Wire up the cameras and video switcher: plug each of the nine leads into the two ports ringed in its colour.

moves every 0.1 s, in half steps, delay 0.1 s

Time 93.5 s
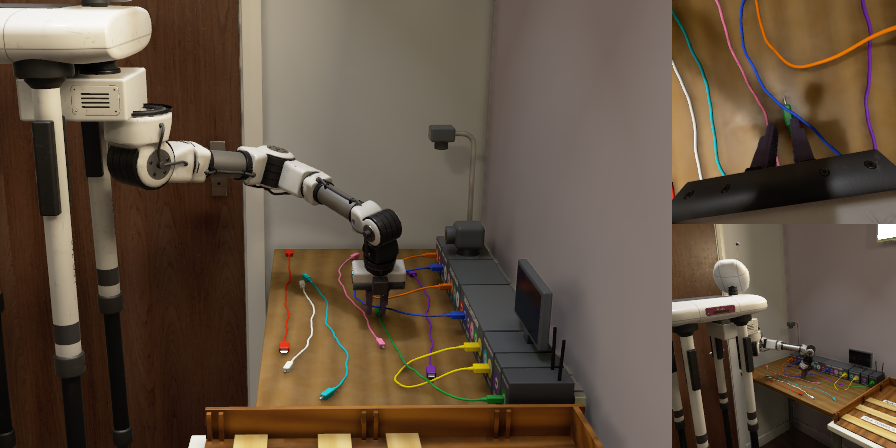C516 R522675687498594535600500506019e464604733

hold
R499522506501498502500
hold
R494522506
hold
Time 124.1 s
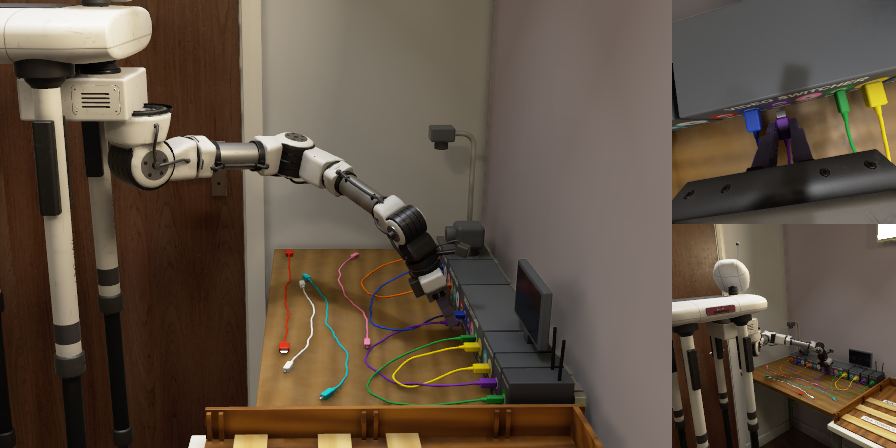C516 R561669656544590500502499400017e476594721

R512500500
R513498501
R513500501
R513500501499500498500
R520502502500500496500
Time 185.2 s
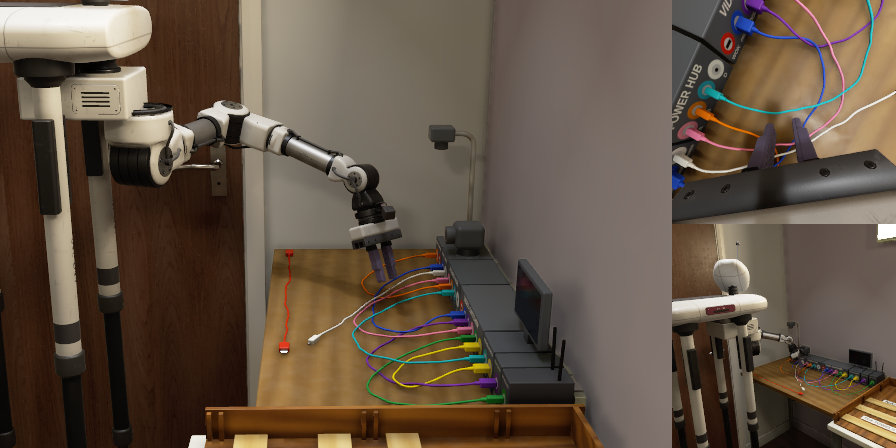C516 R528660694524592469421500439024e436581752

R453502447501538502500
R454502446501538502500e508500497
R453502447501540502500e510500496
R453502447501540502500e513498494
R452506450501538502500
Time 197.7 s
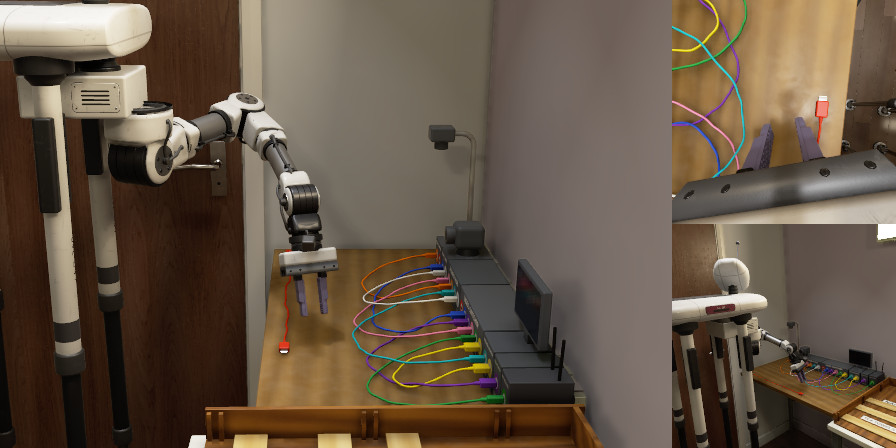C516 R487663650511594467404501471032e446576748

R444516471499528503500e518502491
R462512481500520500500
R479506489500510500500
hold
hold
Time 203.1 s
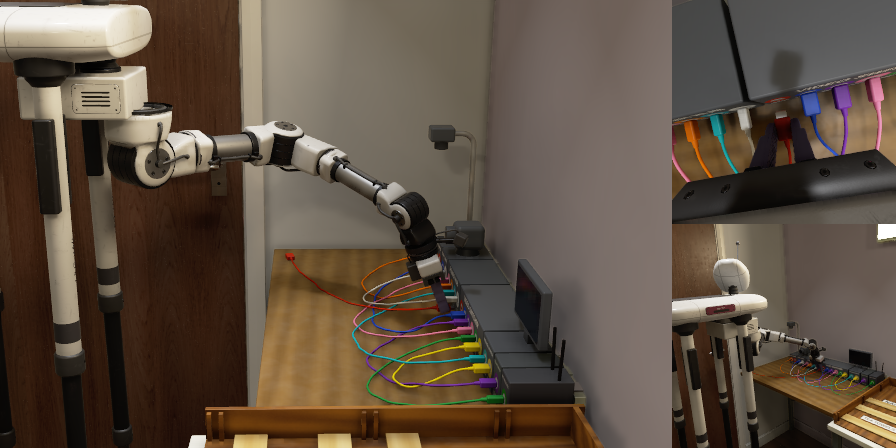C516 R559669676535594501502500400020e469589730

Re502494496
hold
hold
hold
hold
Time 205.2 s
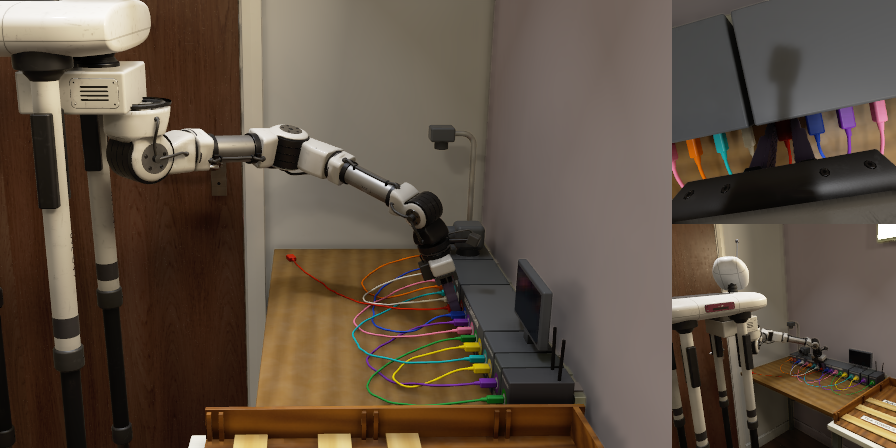C516 R565669676533594500503499400020e473591725

R500500500500500500509
hold
hold
R500498500
R496482500e499484503
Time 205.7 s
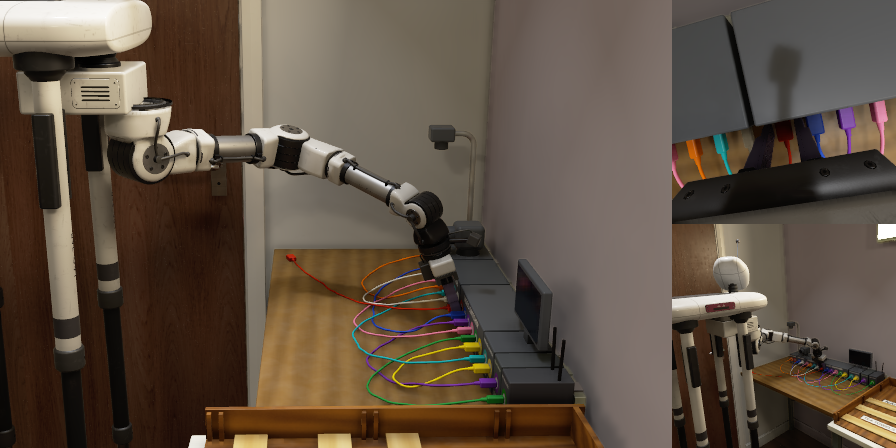C516 R565669676533594500503499400029e473590725

R486466504500498500500e493474511
R469458522500488500500e478468528
R452462544500478500503e462468545
R443474564499468498500e450474552
R436490575499464498500e445482551
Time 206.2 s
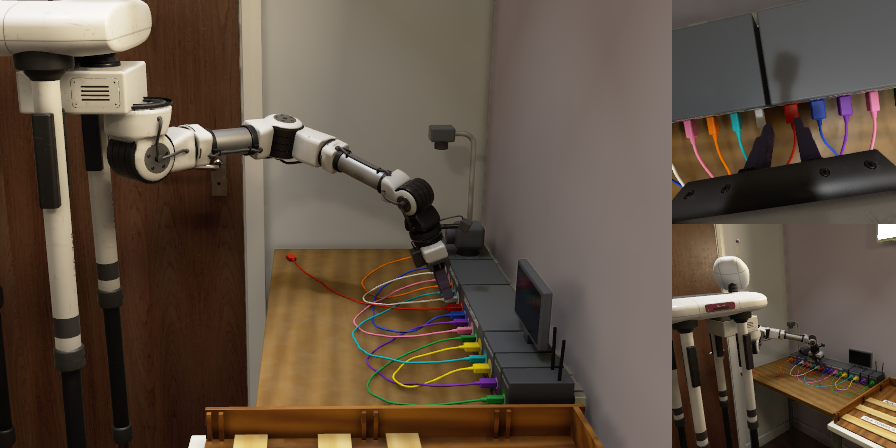C516 R559661681534594503511499401029e468584731

R436498578502462499500
R434500579502460499500
R436500578502460499500e439490543
R435500581502462499500e441486537
R436500578502462499500e440484533
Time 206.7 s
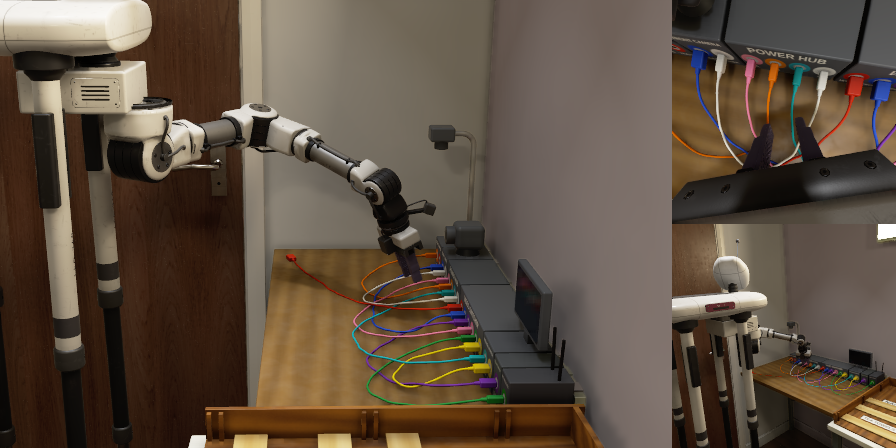C516 R543660701532593515545499411032e452581744

R433502577502460499500
R434498579502460499500
R434496579502462499500
R433500577502462499500e439488524
R433502577502460499500
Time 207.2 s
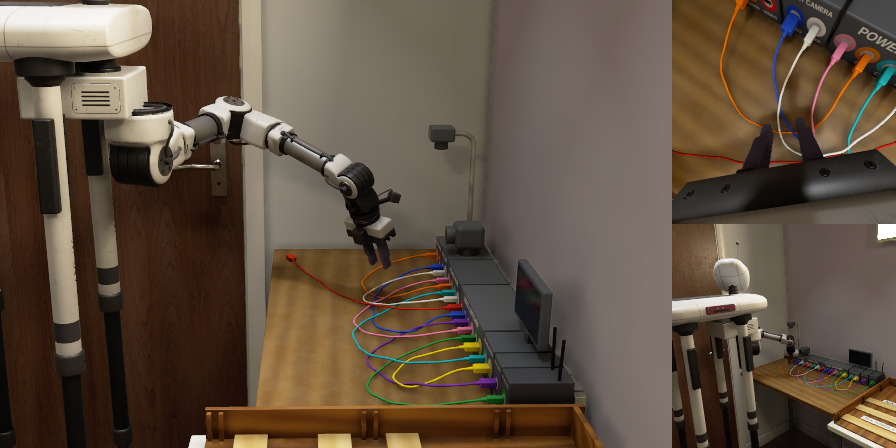C516 R525660723526593527573499432032e436578752

R433502577503460501500
R433504577503462501500
R435500576503462501500e442494513
R432500576502460499500e443492510
R433500577502460499500e448494507
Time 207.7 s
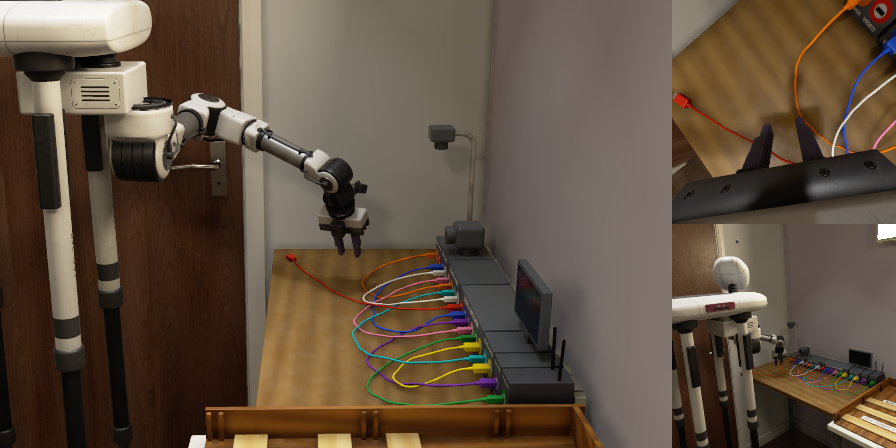C516 R508660743516592536592499462032e420577757

R431502579503462501500e451496505
R430506577503462501500e448498504
R432510576503462501500e450502503
R432514576503460501500e461506501
R432514576503460501500e462504500
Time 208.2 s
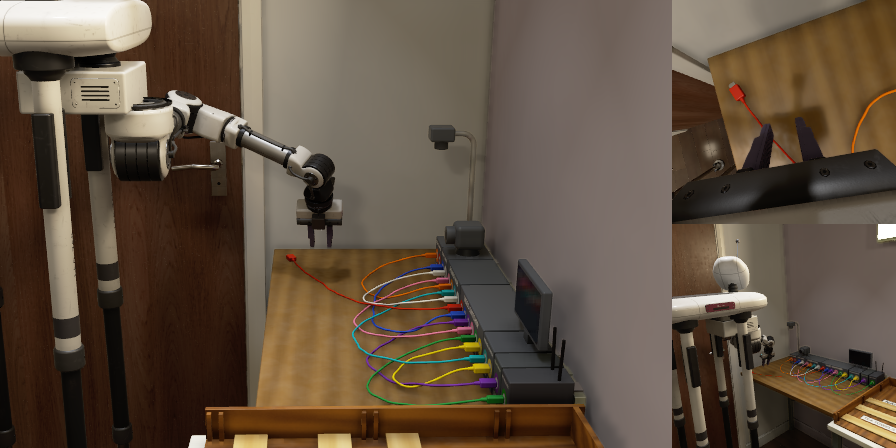C516 R490661764502591541600499497032e406576759

R434516572503462501500
R438518567503466501500
R452516551501474502500
R467512535501482502500
R483506518501490502500
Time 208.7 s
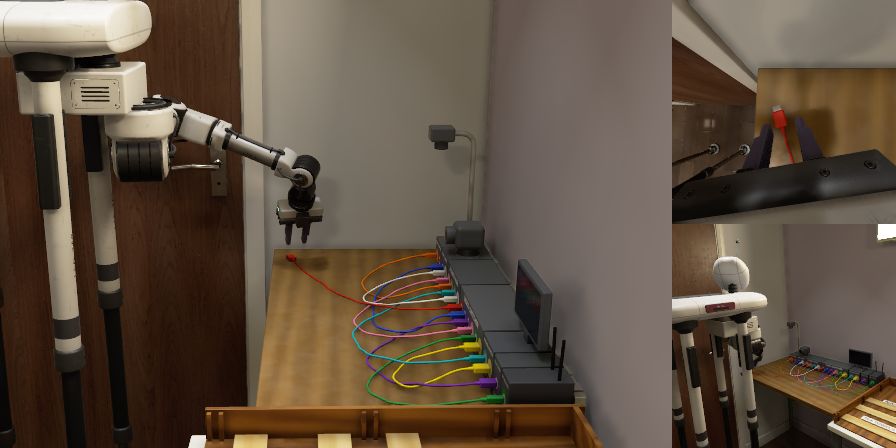C516 R474665782488590541596500529032e397579759

hold
hold
hold
hold
R500514500502498499500
R499530498e505514504
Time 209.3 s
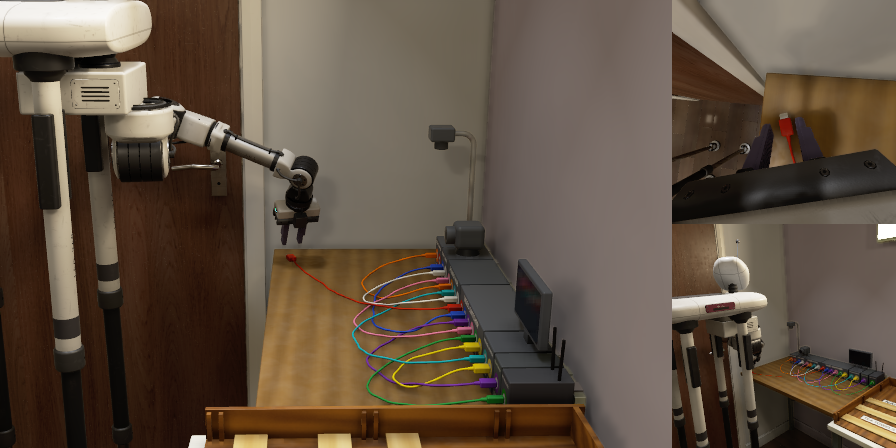C516 R472666785485590541594500533032e396580759

R499544498500498500500e508520502
R499548498
R499540498
R497528499
R500514500
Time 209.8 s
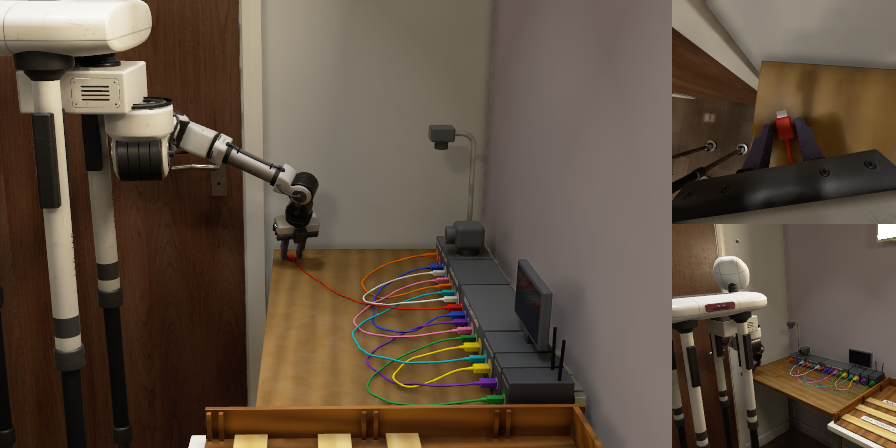C516 R472677784485590541594500534032e398585759

hold
R500504500500500500468
hold
hold
hold
hold
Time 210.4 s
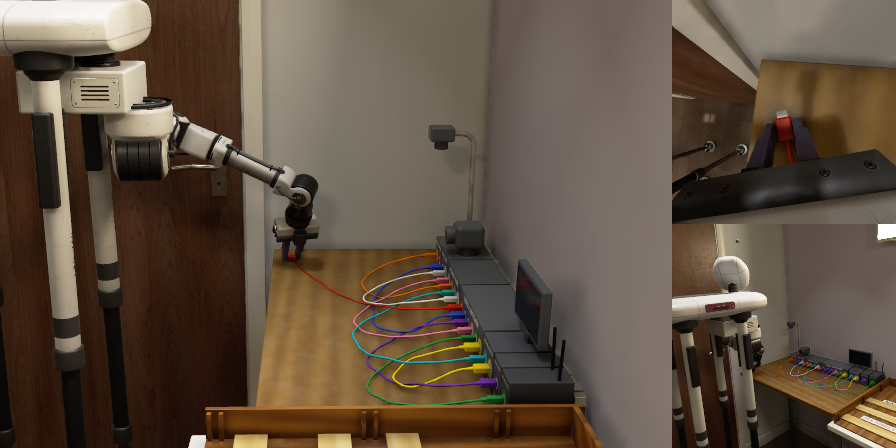C516 R472677784485590541594500535020e398586759

hold
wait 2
R502488499
R504470500499502498500
R519450493500512500500
R533444484500524500500e507458500
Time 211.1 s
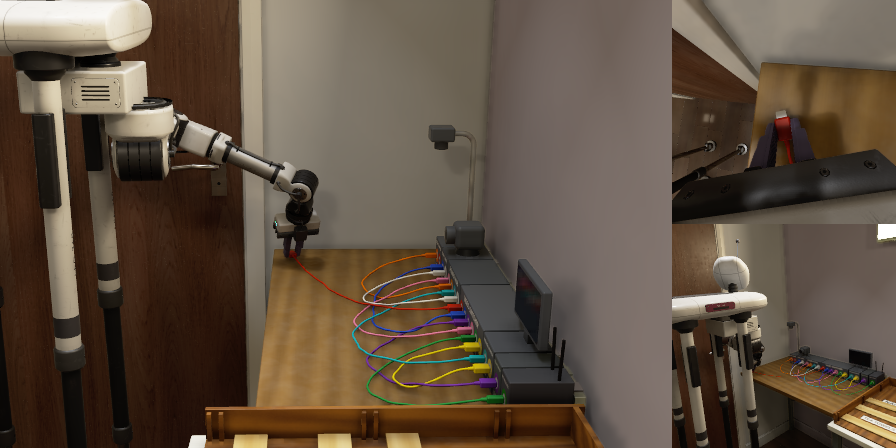C516 R472675784485590541594500534020e397585759

R546458476500532500500e519464500
R550476474500536500500
R555486470500538500500
R556484472500538500500
R554488473500538500500
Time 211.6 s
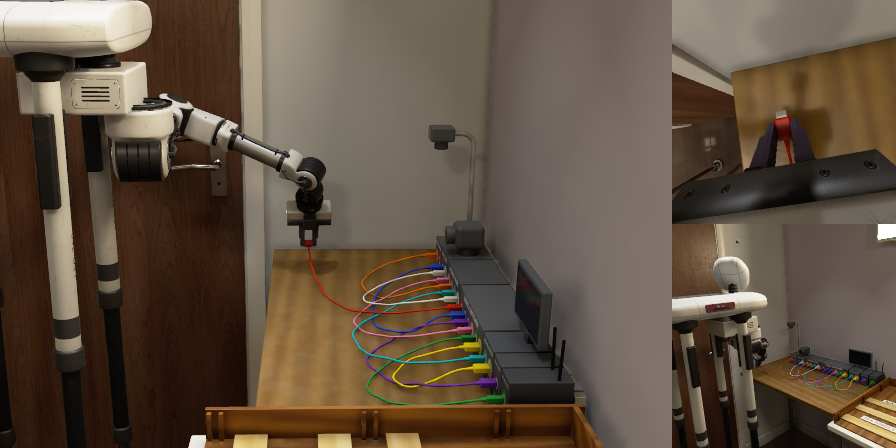C516 R485665777499590544600500503020e401578759

R554488473500538500500e521486499
R555490475500538500500e521484499
R553490476500538500500
R556490477500538500500
R556492479500538500500
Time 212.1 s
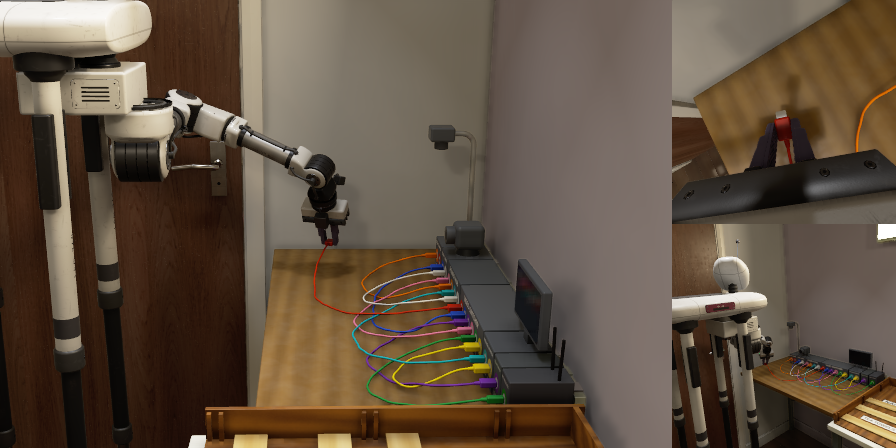C516 R498662771512590542596500471020e407576759

R557494481499538498500
R557496481499538498500e522496498
R558496483500538500500
R558496483500538500500
R559498484500538500500
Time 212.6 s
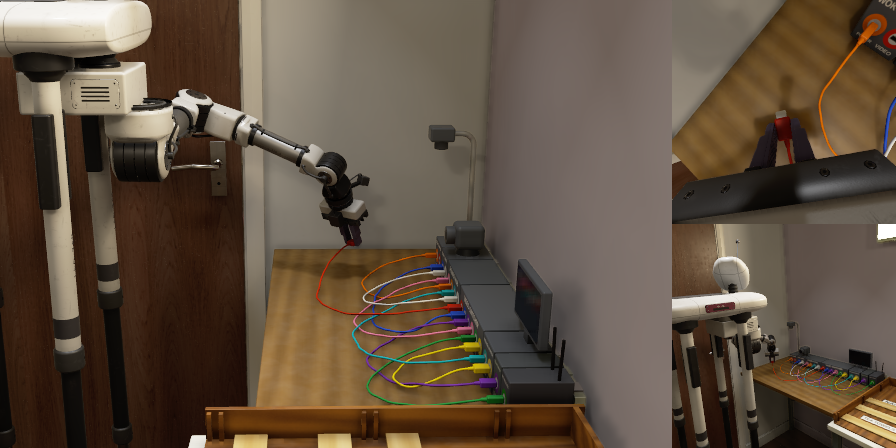C516 R514660765527590534578500437020e413575758

R558498487500538500500
R558498487500538500500e530502495
R558500487501538497500
R558502487501538497500
R558502487500538500500
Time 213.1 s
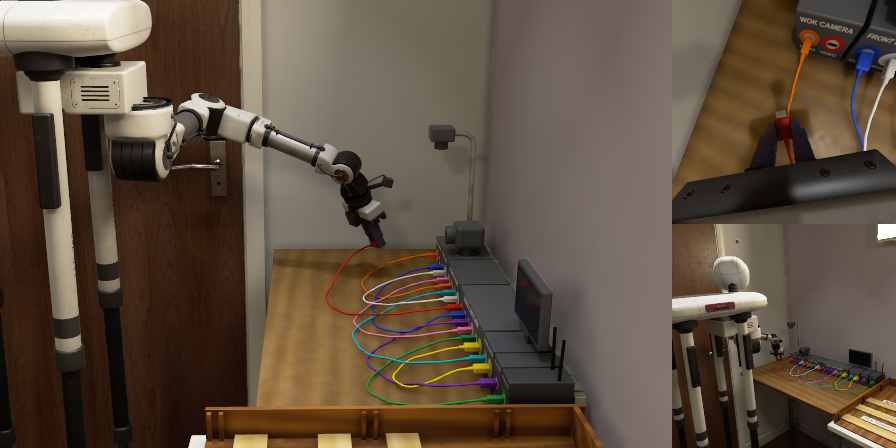C516 R530660761538590522551500414020e421577757

R557502486500538500500
R555502487500538500500
R557504486500538500500e540520489
R558508487502538499500e550522485
R558520487502534499500e548534482
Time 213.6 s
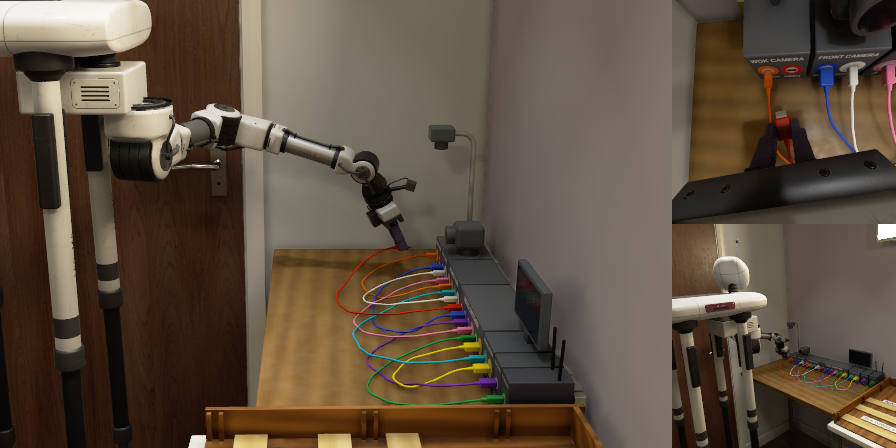C516 R545661757543590508519499402020e431583754

R557530490500528500500e552538477
R549532495500516500500
R535530499502506499500
R519518500
R510506501
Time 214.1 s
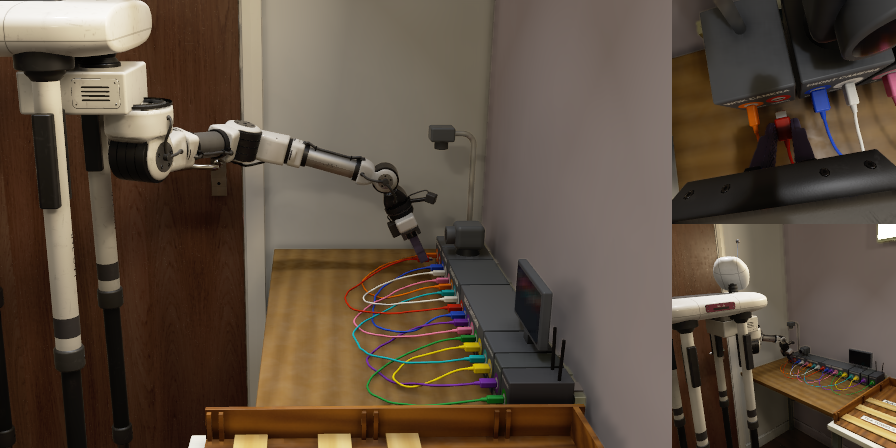C516 R557669755544590501502500400020e443592749

R503500501500500500500
hold
hold
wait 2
R506500501
R512500500498500501500
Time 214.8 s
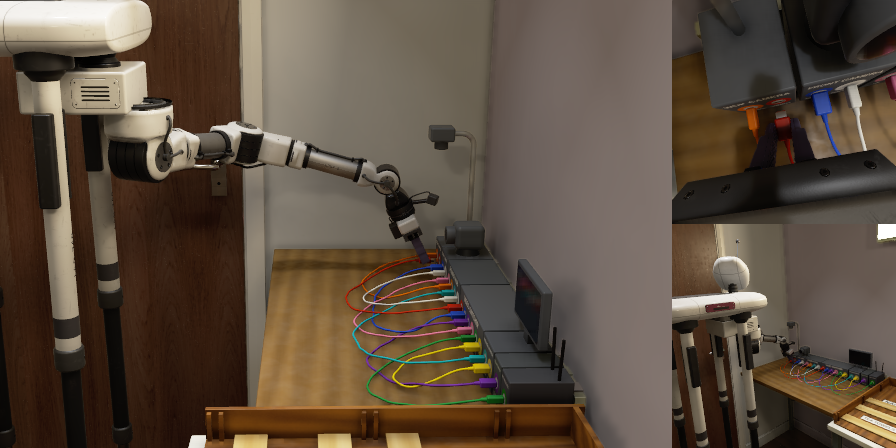C516 R558669755544590501502500400020e444593748

R514502500
R513500499
R512500500
R510500501
R510500501
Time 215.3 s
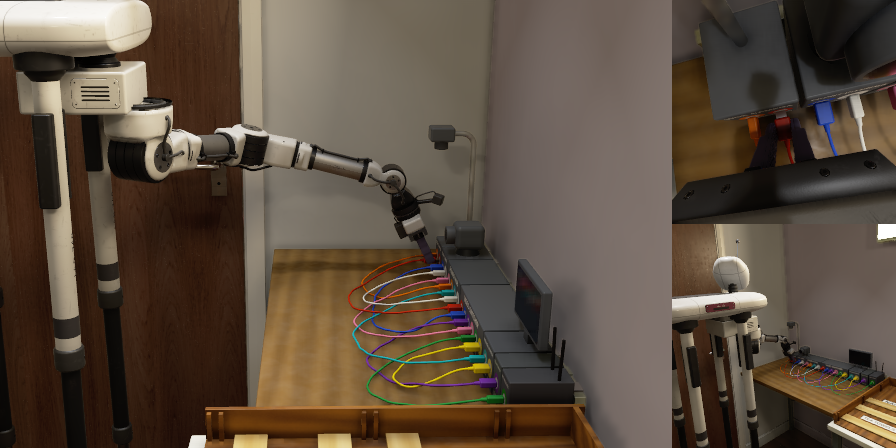C516 R561669755544590500502499400020e448594746

R514500500
R519502500500500496500
R523502502500498493500
R520502502
R513502501502500496500
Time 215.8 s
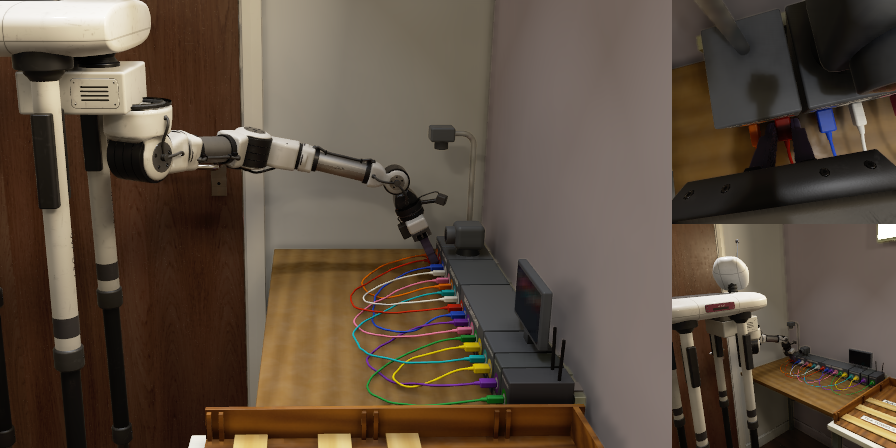C516 R564669755544590500502499400020e450595745

hold
R513502501
hold
R507500500501500497500
R503500501500500500510
R500498500500500500509
hold
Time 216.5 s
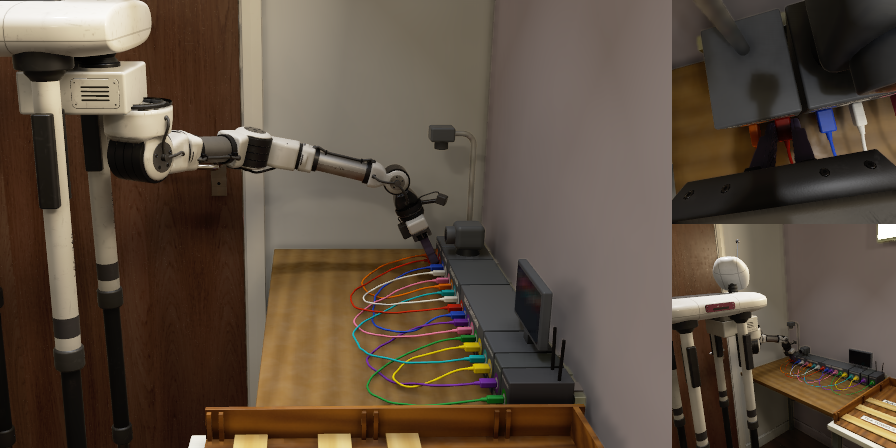C516 R564669755544590500502499400020e450595745

hold
R500498500
R493484500
R486466500500500500540e485472514
R469444500500500500540
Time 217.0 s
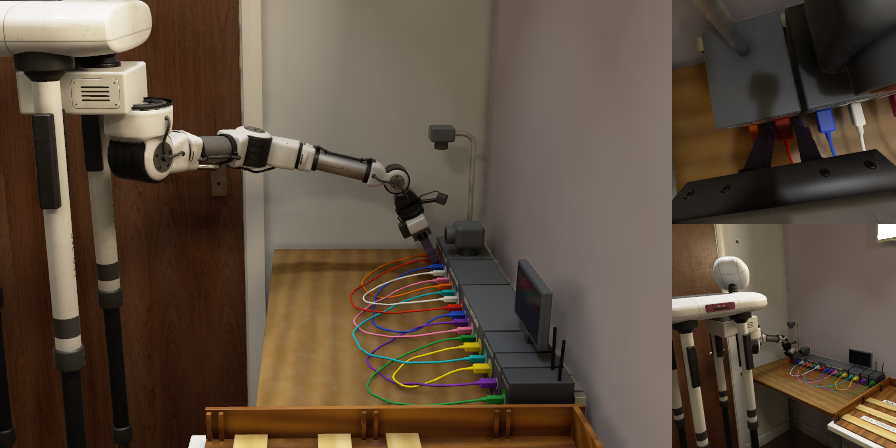C516 R563668755544590500502499400029e449594745

R456430497500500500540
R441426499500500500540
R434428496498500501540e431446529
R431428499498500501540e430444525
R430428497498500501540e427446520
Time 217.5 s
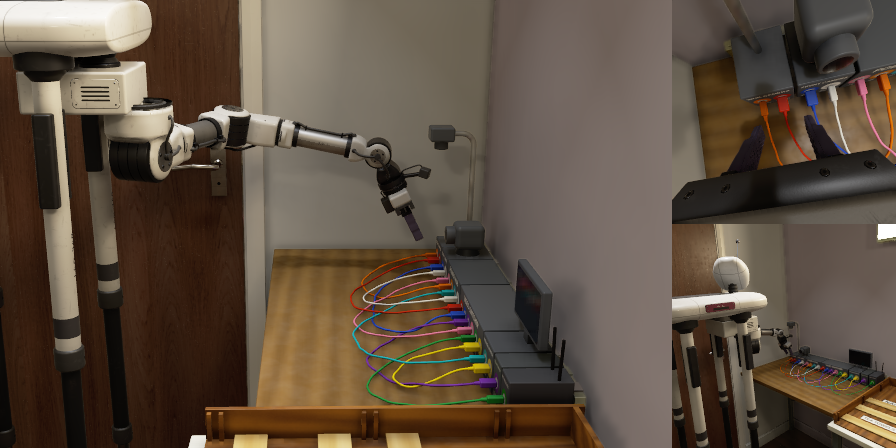C516 R551650755545590500503499400063e435582753

R431432496498500501535
R437434497
R450448499
R466464498
R483482499
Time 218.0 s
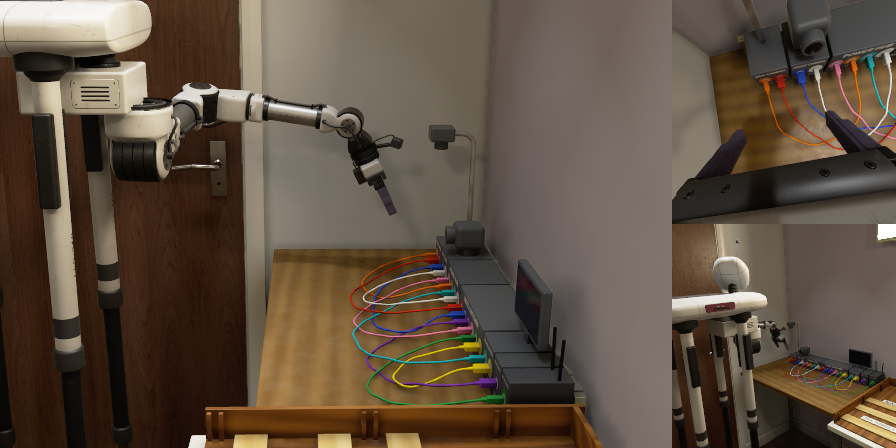C516 R534633755544590500503499400110e417570757

hold
hold
hold
hold
hold
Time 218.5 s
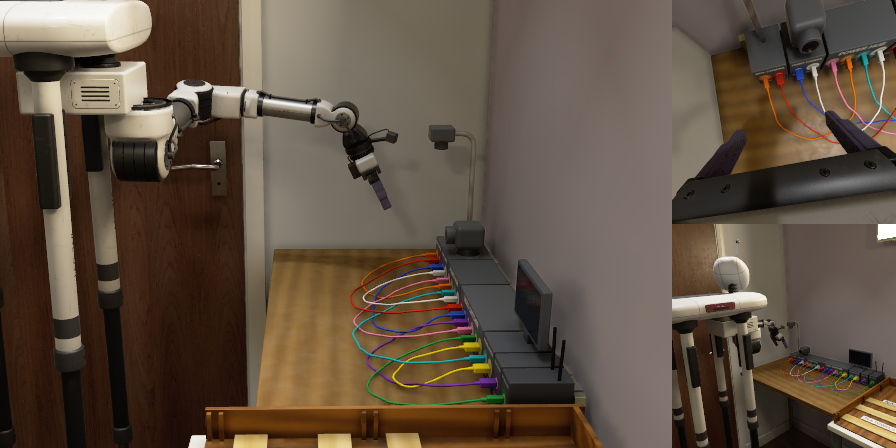C516 R532631755544590500503499400110e415569757

hold
hold
hold
hold
hold
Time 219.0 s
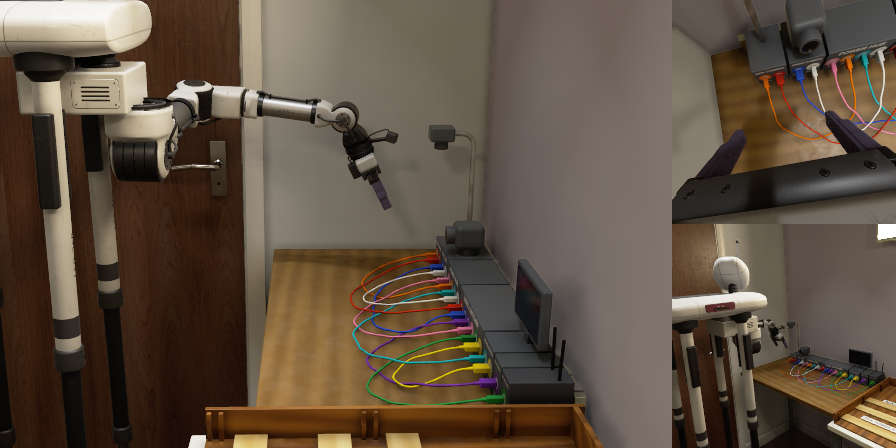C516 R532631755544590500503498400110e415569757

done
